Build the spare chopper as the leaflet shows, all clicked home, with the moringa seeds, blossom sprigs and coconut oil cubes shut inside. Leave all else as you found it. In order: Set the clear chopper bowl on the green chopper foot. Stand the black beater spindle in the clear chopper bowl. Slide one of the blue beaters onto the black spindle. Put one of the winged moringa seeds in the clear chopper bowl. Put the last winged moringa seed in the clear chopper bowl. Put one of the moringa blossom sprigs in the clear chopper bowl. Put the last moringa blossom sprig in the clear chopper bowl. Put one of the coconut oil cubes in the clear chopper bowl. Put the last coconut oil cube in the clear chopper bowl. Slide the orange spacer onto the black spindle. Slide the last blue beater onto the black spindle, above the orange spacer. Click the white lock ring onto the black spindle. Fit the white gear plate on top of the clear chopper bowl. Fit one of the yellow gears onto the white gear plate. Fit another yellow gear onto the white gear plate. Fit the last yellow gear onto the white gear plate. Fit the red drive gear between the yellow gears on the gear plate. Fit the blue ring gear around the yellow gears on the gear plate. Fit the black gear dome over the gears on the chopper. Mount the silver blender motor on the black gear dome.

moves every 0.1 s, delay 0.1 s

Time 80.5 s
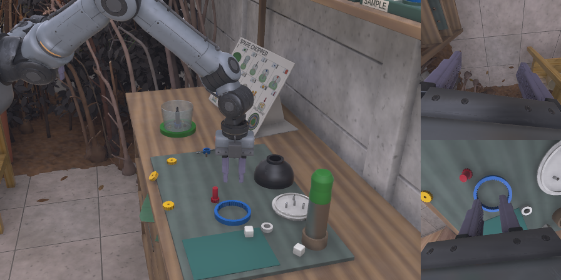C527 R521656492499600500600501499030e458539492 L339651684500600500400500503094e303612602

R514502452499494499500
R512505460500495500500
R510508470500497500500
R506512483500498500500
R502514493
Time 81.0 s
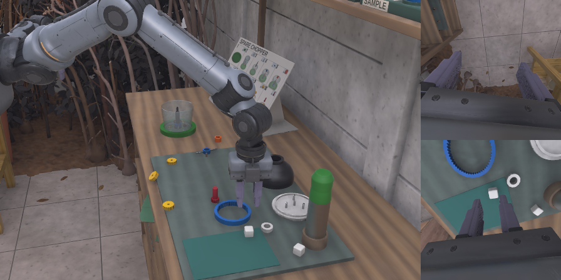C527 R527658472500600500600500508030e461546489 L339651684500600500400500503094e303613602

R500509498
R500503500
hold
R500500500
R500501500
R500507500
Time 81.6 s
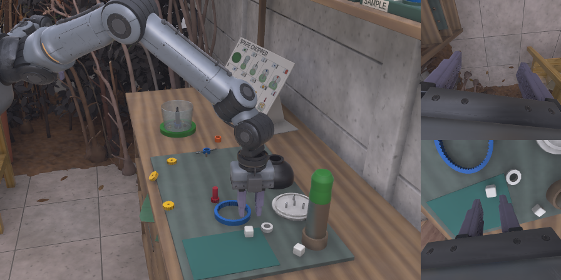C527 R528662470500600500600500509030e462549488 L339651684500600500400500503094e303613602

R500514501
R500522501500501500500
R500527501
R500524500
R500516500500500500497
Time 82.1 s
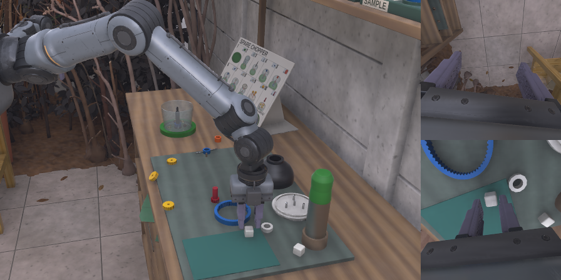C527 R528674470499600500600501508030e465557488 L339651684500600500400500503094e303613602

R501508500
hold
R500501500
hold
R499500500500500500497
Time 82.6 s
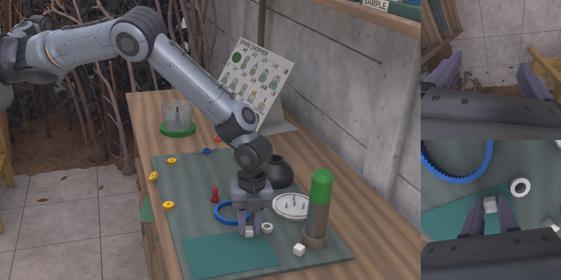C527 R528676470500600500600500508027e466559488 L339651684500600500400500503094e303613602

hold
R500500500500500500497
hold
hold
R500499500
hold
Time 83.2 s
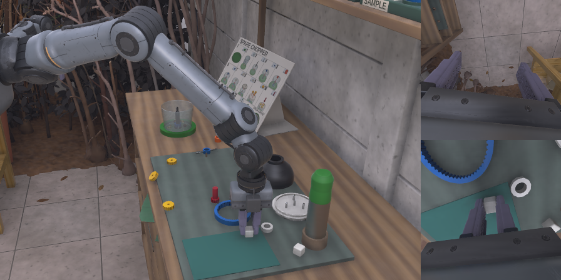C527 R528676470500600500600500508021e466559488 L339651684500600500400500503094e303613602

hold
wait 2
R499489501
R499479504
R497478512500498500500e493481502
R492482524500496500500e493480504
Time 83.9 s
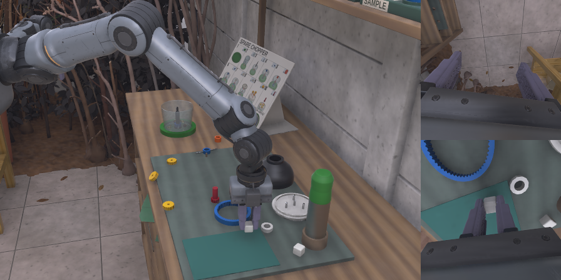C527 R528671471500600500600500508021e465555488 L339651684500600500400500503094e303613602

R488486538500494500500e493477508
R485488547500493500500e494477511
R484490551500493501500e494479512
R484490552500492501500
R484490552500492500500
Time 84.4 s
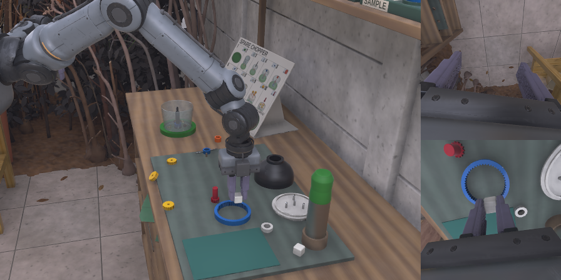C527 R520663495500600500598500520021e460541494 L339651684500600500400500503094e303612602

R484492552500492500500
R484493552501492500500
R484494553501492500500e500494511
R483495552500492501500e502497512
R483495552500492501500
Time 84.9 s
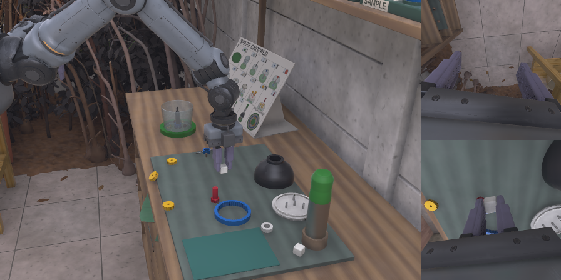C527 R512659521500600500594500534021e459536500 L339651684500600500400500503094e303613602

R484495553500492500500
R484495553500493500500
R484495553500492500500
R484495552501492500500
R484495552501492500500
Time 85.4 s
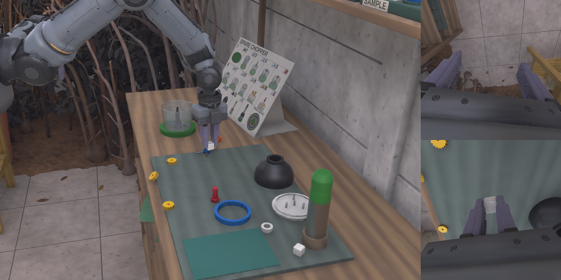C527 R501656553500600499587500549021e463536512 L339651684500600500400500503094e303613602

R483495552500492501500e510509521
R484495552500492500500e511511523
R484495553500492500500
R484495553500492500500
R484494553500492500500
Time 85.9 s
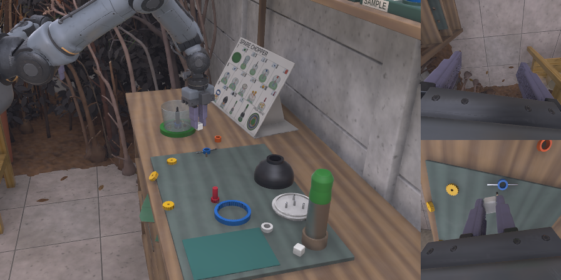C527 R492653582500600500578501562021e468541526 L339651684500600500400500503094e303612602

R484494552501492500500
R484494553501492500500
R484495553500492500500
R484497552500493500500
R485500547501493500500
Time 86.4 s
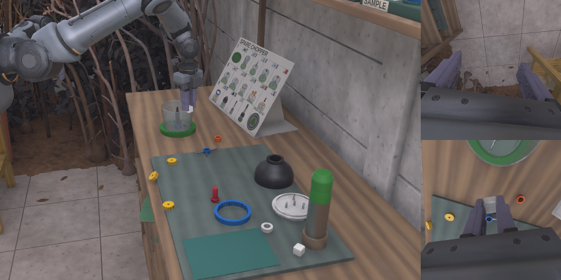C527 R483650611500600499568500573021e466544549 L339651684500600500400500503094e303612602

R487503540501494500500
R491507527500496500500
R495510515500498500500
R499507505501499500500
hold
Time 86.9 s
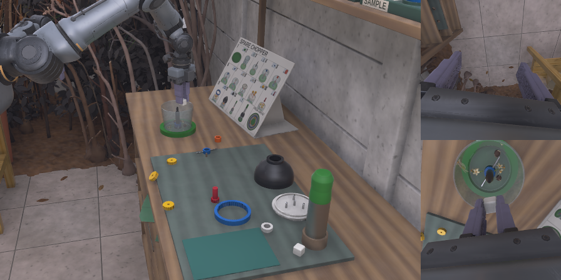C527 R478653627500600499562501578021e461546562 L339651684500600500400500503094e303612602

hold
R500500500
R500502500
R500509500
R500519499
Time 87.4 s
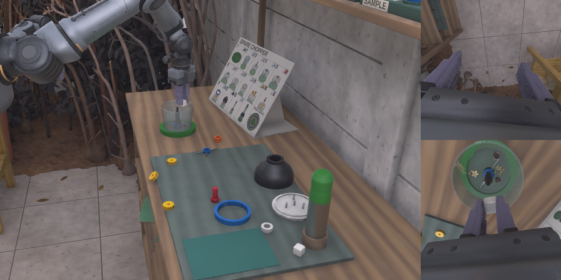C527 R478654627500600500562500578021e462546561 L339651684500600500400500503094e303612602

R500529499
R500536500
R499534500
R500526500
R500518501
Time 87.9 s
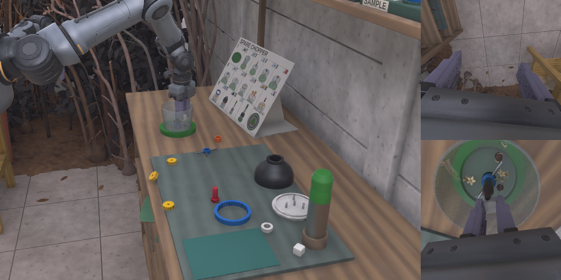C527 R478669626500600500562500578021e463554566 L339651684500600500400500503094e303612602

R500512500500500500505
R500506500
hold
hold
hold
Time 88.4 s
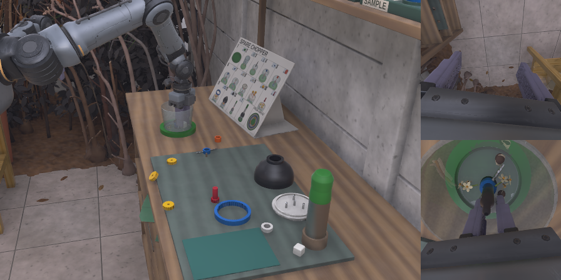C527 R478675627500600500562500578026e463557568 L339651684500600500400500503094e303612602

hold
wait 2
R500493500
R500485500
R500475500
R500469500
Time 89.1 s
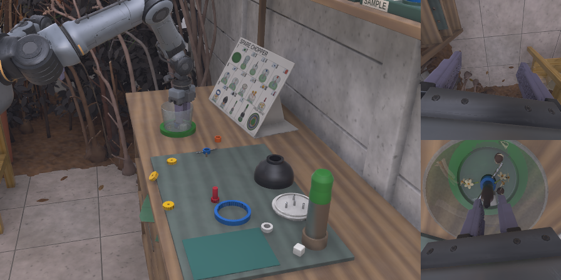C527 R478670626500600500562500578026e463555567 L339651684500600500400500503094e303612602

R500469500
R500473500
R499481500
R500488500
R500494500
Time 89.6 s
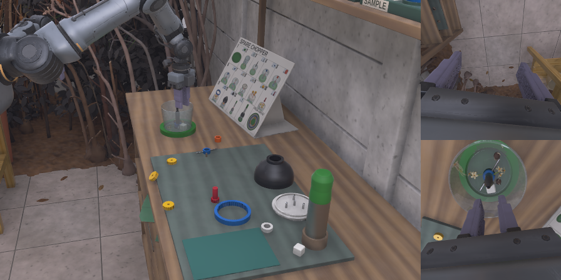C527 R478656626500600500562500578026e461547562 L339651684500600500400500503094e303612602

R500498500
hold
hold
B496499500
B485495500
B470491500
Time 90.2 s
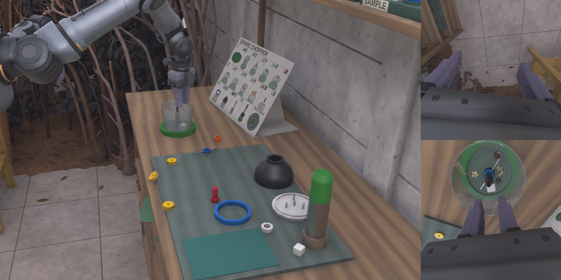C527 R478655626500600500562500578026e462546560 L339650683500600500400500502094e304612599

B457487500
B451485500
B453486500
B461488500
B475492500
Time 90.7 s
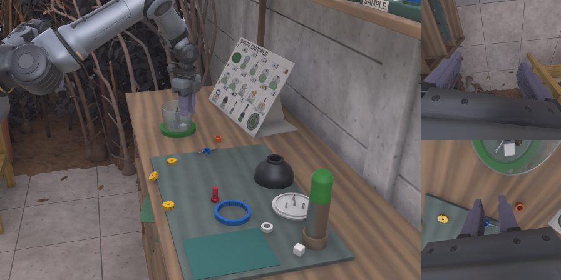C527 R484655604500600500562500578026e468546540 L346651661500600500400500503094e310612579

B491497500
hold
hold
hold
hold
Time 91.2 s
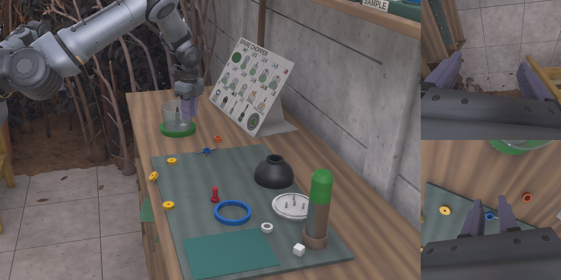C527 R486655598500600500562500578026e469546533 L347651655500600500400500502094e311612573

hold
R501500496500504500503
R501500490500508500500
R502499484499513499500
R503499480499516499500
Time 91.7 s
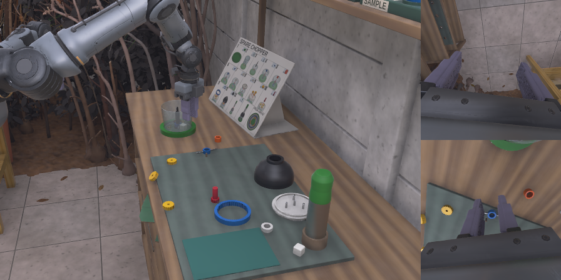C527 R486655595500600500567500574026e471547531 L347651655500600500400500503094e311612573

R504499478499518499500
R504499477499519499500
R504499477499519500500
R504499478499519500500
R504499478498519499500
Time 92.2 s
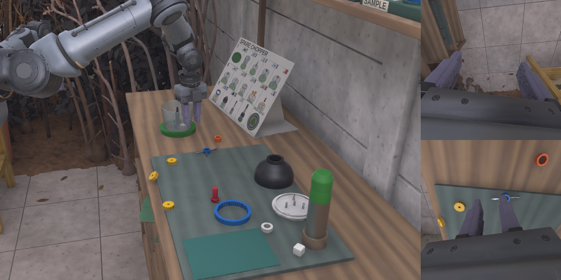C527 R489655582501600498590500544029e477548518 L347651655500600500400500503094e311612573

R504499477498518499500
R505499477499518500500
R505499478499519500500
R505498478498519500500
R505499478498518500500
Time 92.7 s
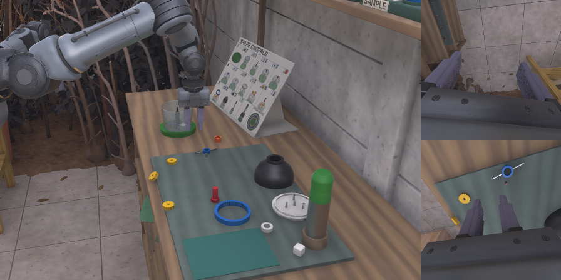C527 R491654570500600495600500510029e480550507 L347651655500600500400500503094e311612573

R505499478498519500500
R505499478498519500500
R506498478499518500500
R506498479499518500500
R506499479499519501500
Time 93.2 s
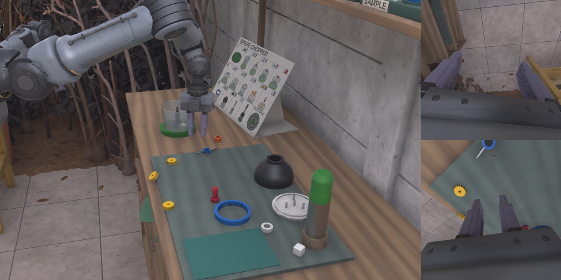C527 R495653558498600493597500474029e480550497 L347651655500600500400500503094e311612573

R506499479499519501500
R506499478498518500500
R506499479498518500500
R506498480499519501500
R507498480499519501500
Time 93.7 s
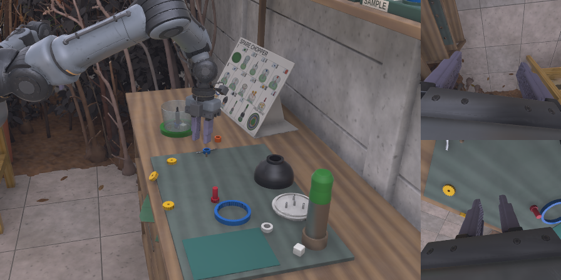C527 R498653547495600492583500444029e479548491 L347651655500600500400500503094e311612573

R507499479499519501500
R507499479499518501500
R507499480499518501500
R508498480499519501500
R508498480499519501500
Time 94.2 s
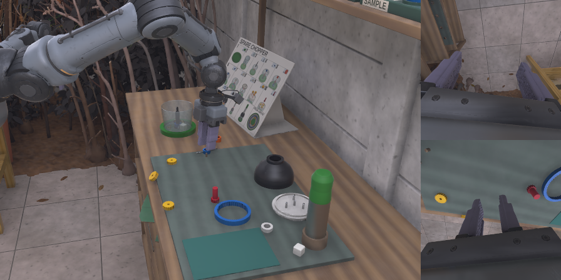C527 R502652535489599493555500416029e477545481 L347651655500600500400500503094e311612573

R508499480499518501500
R507499480500518501500
R508499481500519501500
R509498481499519501500
R509498481499518501500
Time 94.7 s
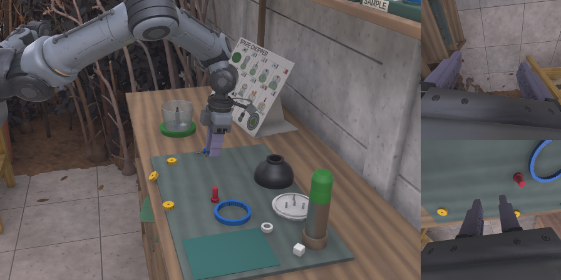C527 R506651524486599497521500402029e474545474 L347651655500600500400500503094e311612573

R509499481500518501500
R509499481500519501500
R509499481500519501500
R509499481500519501500
R510498481500518501500
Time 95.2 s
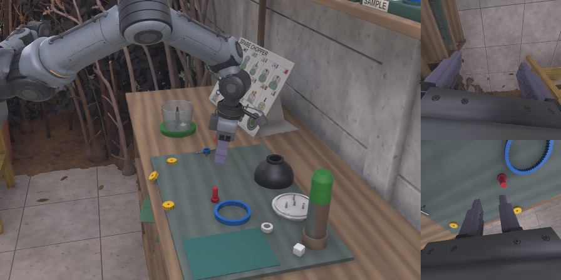C527 R511650514483599502489500401029e472545468 L347651655500600500400500503094e311612573

R510498482500518501500
R510499482500519501500
R511499482501519501500
R511499482501518501500
R511499482500518501500
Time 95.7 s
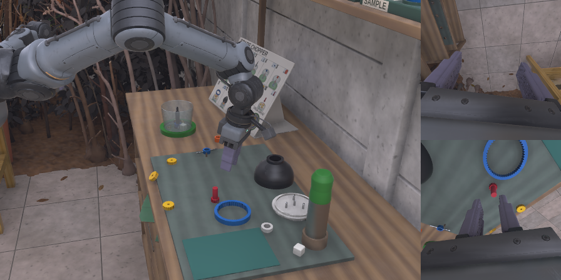C527 R517650504483598509454500411029e470547461 L347651655500600500400500503094e311612573

R512498482500519501500
R512498482501519501500
R512499482501519501500
R512499482501519501500
R513499482501518501500
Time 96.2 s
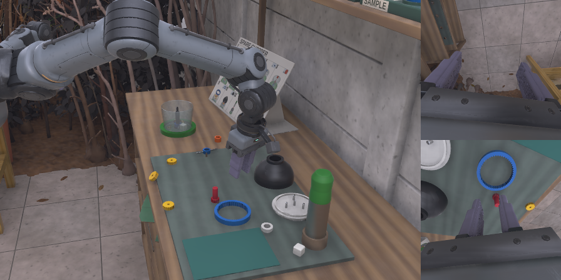C527 R523649494485598516426500433029e468550455 L347651655500600500400500503094e311612573

R513499482501518500500
R513498483501519500500
R513498483501519500500
R513499483501519501500
R514499482501519501500
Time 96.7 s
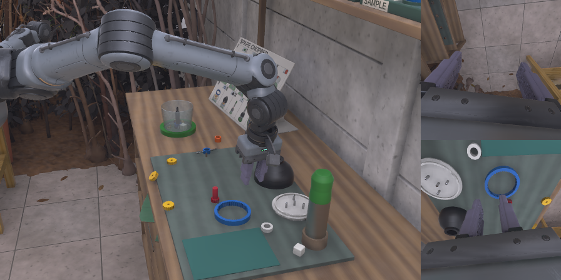C527 R531648483492597523406500467029e466555449 L347651655500600500400500503094e311612573

R514499482501518500500
R514499482501518500500
R515498483501519500500
R515498483501519500500
R515499482501519499500
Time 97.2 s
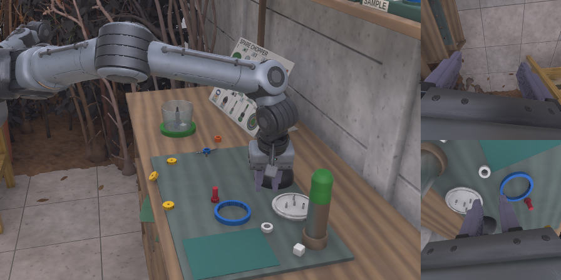C527 R539647474500596527400500503029e466559446 L347651655500600500400500503094e311612573

R515499482501518499500
R516499483501518500500
R516499483501519500500
R516500483501519499500
R516502482501519499500
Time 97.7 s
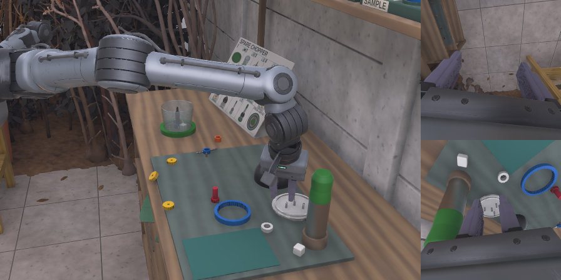C527 R548647464511596527407500538029e466564444 L347651655500600500400500503094e311612573

R516504483501518499500
R515505484500517499500
R513508487500514500500
R510513490500511500500
R506523494501506499500
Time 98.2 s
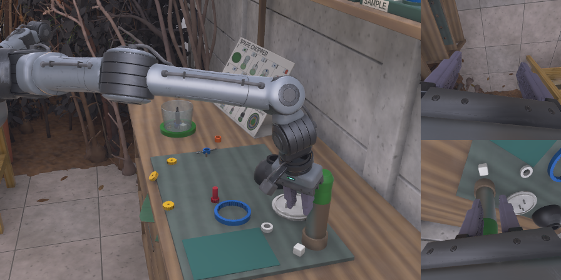C527 R556650456519595523423500564029e468570445 L347651655500600500400500503094e311612573

R502531497500503499500
R500528500
R500519500
R500509499
hold
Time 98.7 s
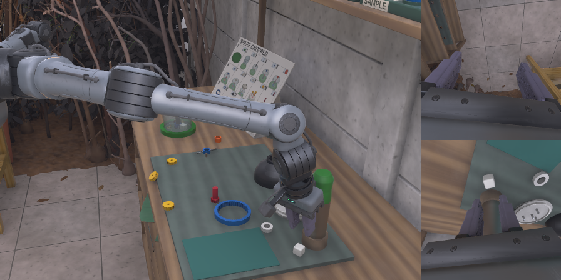C527 R557663455521595523426500568029e469577444 L347651655500600500400500503094e311612573

hold
R499508499500499500500
R498516499500498500500
R498524499500497500500
R499527499
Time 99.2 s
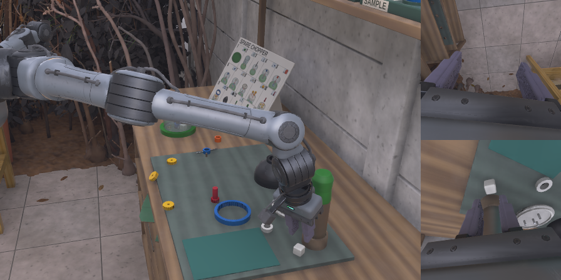C527 R556667454520595523425500567029e469579445 L347651655500600500400500503094e311612573

R499522500500499500500
R500514500500499500497
R500507500
R500503500
R500501500500500500496
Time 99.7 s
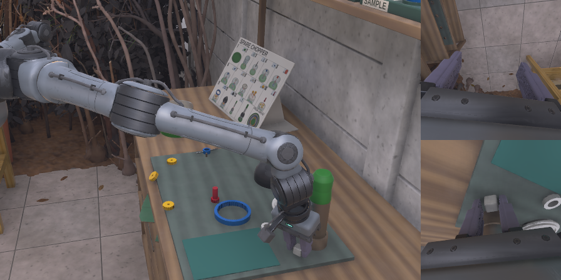C527 R556677454520595524424500565029e471585446 L347651655500600500400500503094e311612573

R500500500
R500500500500500500497
hold
R500500500500500500497
hold
hold
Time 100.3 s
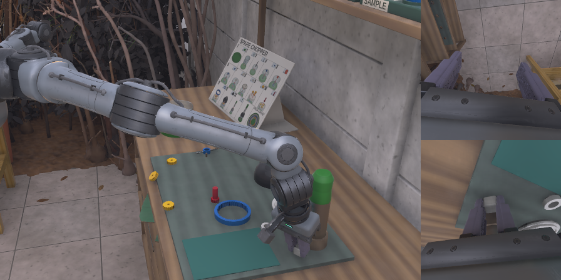C527 R556677454520595524424500565021e471585446 L347651655500600500400500503094e311612573

hold
hold
R500500500500500500496
R500500500500500500509
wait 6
R500489500
R499477500
R496463502500499500500
R492454506500498501500
R487453509500497501500
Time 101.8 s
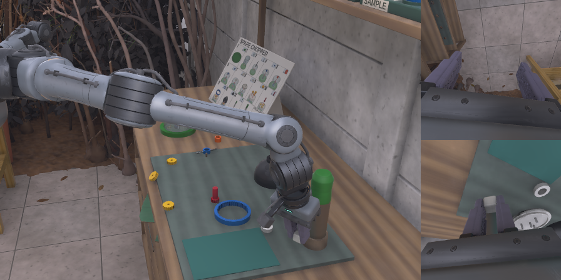C527 R555665455520595523423500564021e469579444 L347651655500600500400500503094e311612573

R482459513500495501500
R476473517499493501500
R471486522499491501500
R463495528499489502500
R460500531498488502500
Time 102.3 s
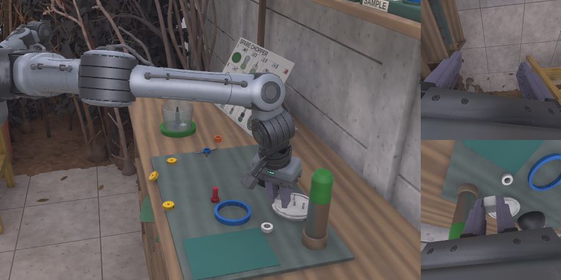C527 R542649464516596524416501554021e460566437 L347651655500600500400500503094e311612573

R466501529499490501500e488504489
R474501524499492501500e494531488
R477501521499492501500e498554489
R475501523499491501500e500549494
R470501531498489502500
